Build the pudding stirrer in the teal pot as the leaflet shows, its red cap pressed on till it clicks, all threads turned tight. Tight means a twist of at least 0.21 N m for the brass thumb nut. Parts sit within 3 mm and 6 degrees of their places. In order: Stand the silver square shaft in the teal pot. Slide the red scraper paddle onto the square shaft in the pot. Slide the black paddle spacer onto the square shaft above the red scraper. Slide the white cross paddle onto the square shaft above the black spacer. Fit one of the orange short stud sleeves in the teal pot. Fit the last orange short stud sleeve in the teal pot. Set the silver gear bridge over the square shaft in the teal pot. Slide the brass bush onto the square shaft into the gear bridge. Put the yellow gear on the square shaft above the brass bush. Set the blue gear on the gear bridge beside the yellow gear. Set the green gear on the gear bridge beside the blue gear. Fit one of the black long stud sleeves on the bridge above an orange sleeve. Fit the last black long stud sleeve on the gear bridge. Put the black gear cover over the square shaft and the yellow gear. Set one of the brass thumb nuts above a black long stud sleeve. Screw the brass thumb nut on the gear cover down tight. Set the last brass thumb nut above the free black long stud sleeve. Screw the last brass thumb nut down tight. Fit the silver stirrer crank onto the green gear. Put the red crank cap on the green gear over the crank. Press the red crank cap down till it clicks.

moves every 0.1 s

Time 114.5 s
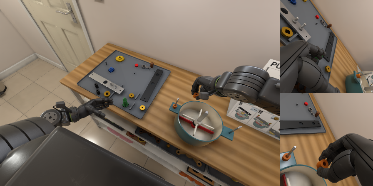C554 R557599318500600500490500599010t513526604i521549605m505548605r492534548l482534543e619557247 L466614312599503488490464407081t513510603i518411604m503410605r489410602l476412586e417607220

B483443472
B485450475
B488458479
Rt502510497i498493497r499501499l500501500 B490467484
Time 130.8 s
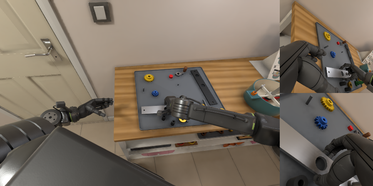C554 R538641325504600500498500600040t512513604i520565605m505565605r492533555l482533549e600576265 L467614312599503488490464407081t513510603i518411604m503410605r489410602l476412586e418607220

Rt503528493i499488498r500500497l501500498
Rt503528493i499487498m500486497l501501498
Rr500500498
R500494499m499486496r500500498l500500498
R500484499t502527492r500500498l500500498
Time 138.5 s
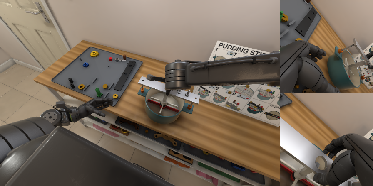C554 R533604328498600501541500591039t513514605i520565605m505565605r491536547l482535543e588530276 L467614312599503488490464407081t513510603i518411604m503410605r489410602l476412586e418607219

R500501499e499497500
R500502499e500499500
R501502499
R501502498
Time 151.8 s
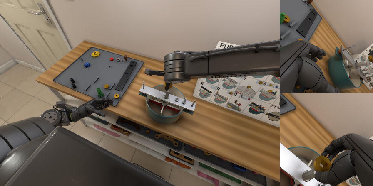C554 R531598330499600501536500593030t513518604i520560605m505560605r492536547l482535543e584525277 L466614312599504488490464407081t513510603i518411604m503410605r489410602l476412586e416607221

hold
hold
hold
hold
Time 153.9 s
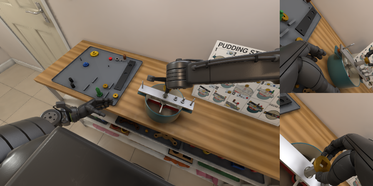C554 R531603330498600502530499595030t511518604i520560605m506560605r492536547l482535543e588528276 L467614312599503488490464407081t513510603i518411604m503410605r489410602l476412586e418607220

hold
hold
hold
Rt503517496
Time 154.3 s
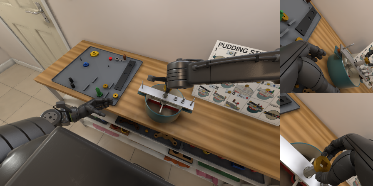C554 R532603330498600502530499595030t511518604i520560605m506560605r492536547l482535543e588528276 L467614312599503488490464407081t513510603i518411604m503410605r489410602l476412586e418607220

hold
hold
R500500498500502500500
R500501498500504499500
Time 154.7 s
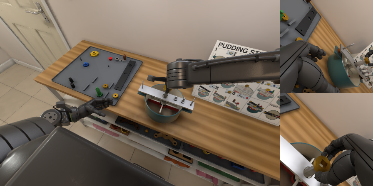C554 R532603330498600502531499595030t513518604i520560605m506560605r492536547l482535543e588528276 L467614312599503488490464407081t513510603i518411604m503410605r489410602l476412586e418607220

R500502498
R500503498
R500504498
R500505498
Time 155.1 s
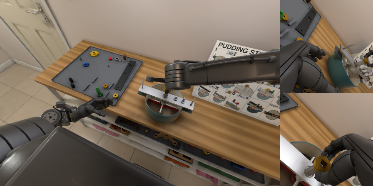C554 R532604329499600502533499594030t513518604i520560605m506560605r492536547l482535543e587529277 L467614312599503488490464407081t513510603i518411604m503410605r489410602l476412586e418607220

R500504498
R500503499
R501502499
hold
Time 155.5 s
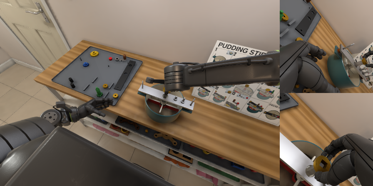C554 R532606329499600502533499594030t513518604i520560605m506560605r492536547l482535543e587529277 L467614312599503488490464407081t513510603i518411604m503410605r489410602l476412586e418607220

hold
hold
R500504498500502500500
R500511498500503500500
R500522498500503500500e493513507
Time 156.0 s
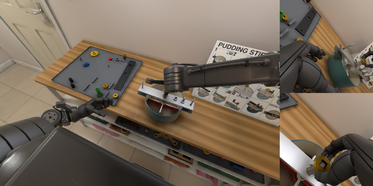C554 R532607329499600502535499594030t513518604i520560605m506560605r492536547l482535543e586531278 L467614312599503488490464407081t513510603i518411604m503410605r489410602l476412586e418607220

R500529498e494516507
R500524498
R500514498
R501505498
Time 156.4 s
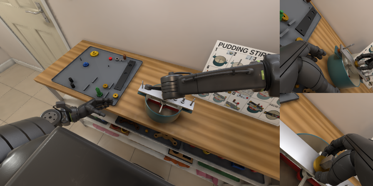C554 R532616329499600502536499593030t513518604i520560605m506560605r492536547l482535543e585535279 L467614312599503488490464407081t513510603i518411604m503410605r489410602l476412586e418607219

hold
hold
hold
Rt501509499i499495499m500496499
Rt500501500i500499500m500499500
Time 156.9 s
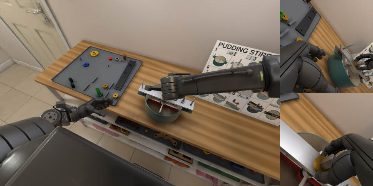C554 R532616329499600502536499593031t513517605i520560605m506560605r492536547l482535543e585535279 L467614312599503488490464407081t513510603i518411604m503410605r489410602l476412586e418607220

Rt500499500i500501500m500501500
Rt500499500i500502500m500502500
Rt500498500i500502500m500502500
Rt500497500i500503500m500503500
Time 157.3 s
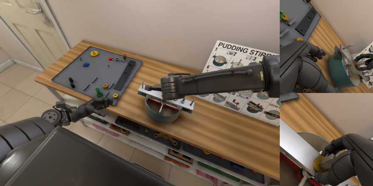C554 R532616329499600502536499593034t513516605i520563605m506562605r492536547l482535543e585535280 L467614312599503488490464407081t513510603i518411604m503410605r489410602l476412586e418607220

R500500499t500495500i500505500m500506500r500499503l500500502
Rt500497500i500504500m500507500l500499503
Rm500503500r500499506l501498505
Rr500499504
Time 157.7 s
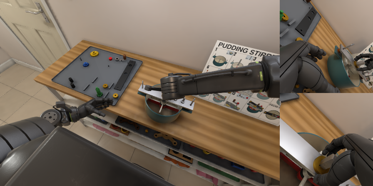C554 R532616329499600502536499593044t512512605i520567605m506568605r492535551l482534546e585536280 L467614312599503488490464407081t513510603i518411604m503410605r489410602l476412586e418607220

R501491499r500500503l500500503
R501478499r500500502l500500501
R501463499l500500502
R500454498e504471490
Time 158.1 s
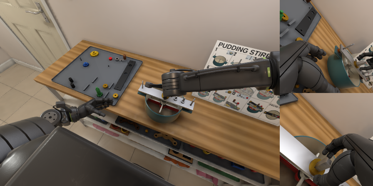C554 R532610329499600502536499593044t512512605i520567605m506568605r492534554l482533549e586532278 L467614312599503488490464407081t513510603i518411604m503410605r489410602l476412586e418607220

R500459498r500500501e501473491
R500474498r500499501e501483494
hold
hold
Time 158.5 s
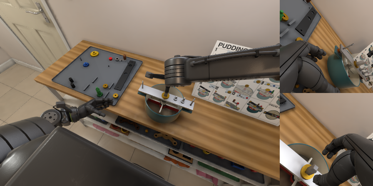C554 R532600329499600502536499593044t512512605i520567605m506568605r492534555l482533550e587525276 L467615312599503488490464407081t513510603i518411604m503410605r489410602l476412586e418607220

hold
hold
B500502500
B502507502
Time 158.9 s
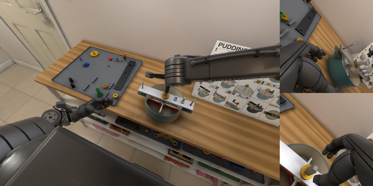C554 R531600329499600502536499593044t512512605i520567605m506568605r492533555l482533550e586525276 L467614312599503488490464407081t513510603i518411604m503410605r489410602l476412586e418607220

B503514505
B505522508
B506530510
B508537512
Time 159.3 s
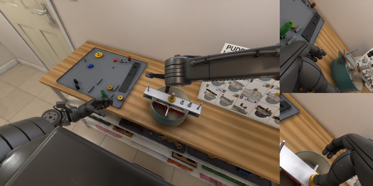C554 R531600329499600502536499593044t512512605i520567605m506568605r492533555l482533550e586526276 L466614312599503488490464407081t513510603i518411604m503410605r489410602l476412586e417607220

B509543514
B511548515
B512553517
B512558519
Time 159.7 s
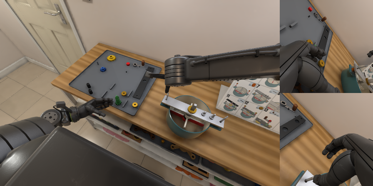C554 R531600329499600502536499593044t512512605i520567605m506568605r492533555l482533550e586526276 L467614312599503488490464407081t513510603i518411604m503410605r489410602l476412586e417607220

B512562521
B513565521
B514566521
B514567522
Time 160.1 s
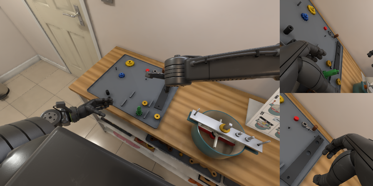C554 R532600329499600502536499593044t512512605i520567605m506568605r492533555l482533550e587525276 L467615312599503488490464407081t513510603i518411604m503410605r489410602l476412586e418607220

B514567522
B513566522
B513564521
B513562520
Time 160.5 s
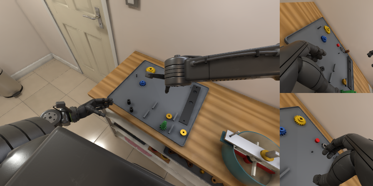C554 R532600329499600502536499593044t512512605i520567605m506568605r492533555l482533550e587525275 L467615311599503488490464407081t513510603i518411604m503410605r489410602l476412586e418607219

B512558519
B511553518
B510548516
B509543514
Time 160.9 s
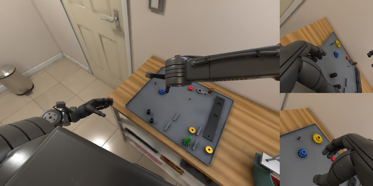C554 R532600329499600502536499593044t512512605i520567605m506568605r492533555l482533550e587525275 L467615311599503488490464407081t513510603i518411604m503410605r489410602l476412586e418607219

B508536512
B507529509
B505522507
B503515505
